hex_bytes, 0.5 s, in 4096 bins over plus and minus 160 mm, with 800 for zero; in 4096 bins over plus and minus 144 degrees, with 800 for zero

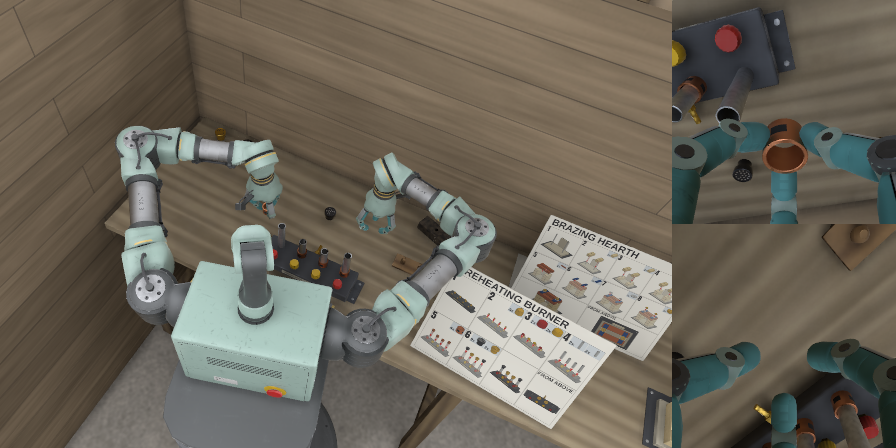R 239 1242 897, 0 100 -1, -18 -1 -98, 36, tips 0 -26 146, 23 13 146, -23 13 147. L -73 1192 899, 7 99 11, -99 6 15, 23, tips 0 20 146, 17 -9 146, -16 -9 146. Base. Camera 2232, 8 81 58, 99 -10 0

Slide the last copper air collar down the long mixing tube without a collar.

805800801800800800BE480080080080080080080080080088F6A0859808801835F19800800800800800800800800800800800800
